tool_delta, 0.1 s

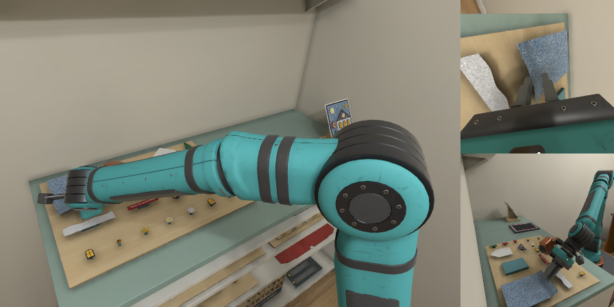R -366 587 607, -42 70 57, -42 -71 57, 22. Camera 1417, 4 55 83, 100 -8 0

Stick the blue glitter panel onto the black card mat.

R501500499500500500478
